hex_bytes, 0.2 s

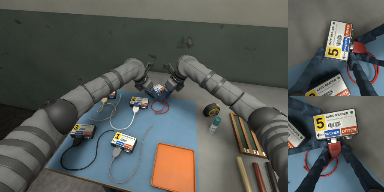R 115 549 577, -28 94 21, 73 6 68, 30. L 42 543 602, 34 87 35, 70 1 -72, 59. Camera 1432, 0 68 73, 100 0 0

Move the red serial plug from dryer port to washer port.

8337F08137DE8057E2FF18008008008008008009A4
